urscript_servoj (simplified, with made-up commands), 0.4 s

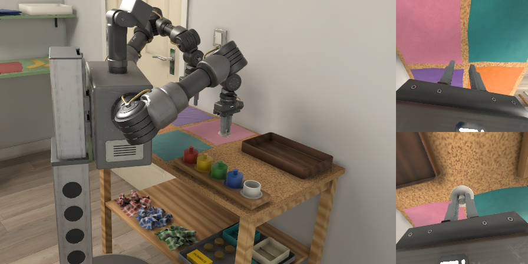R joints 117 -17 -113 74 -66 33 -111, 498 101 92, 0 1 -100, -91 -41 0, 17. L joints 136 46 -124 128 -72 25 85, 416 322 140, 0 0 -100, -99 -15 0, 34. Torso joints 595. Base. Camera -124 -1337 687, 31 88 -36, 95 -31 6
right: servoj([2.0372, -0.3026, -1.9744, 1.2925, -1.1475, 0.5713, -1.9302])
right: rq_move(216)
left: servoj([2.3786, 0.8055, -2.1685, 2.2395, -1.2615, 0.4294, 1.4865])
left: rq_move(177)
set_torso([0.595])
set_base([0.000, 0.000, 0.0000])

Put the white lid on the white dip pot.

right: servoj([2.0918, -0.0823, -1.9167, 1.5806, -1.1792, 0.5171, -1.8790])
right: rq_move(222)
set_base([0.000, 0.000, 0.0001])
